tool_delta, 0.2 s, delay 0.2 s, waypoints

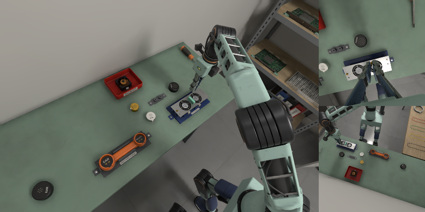R 264 628 511, -1 100 0, 77 1 64, 8. Base. Camera 722, 13 84 52, 99 -15 0

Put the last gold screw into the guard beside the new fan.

R476540503500499500492 B500501500
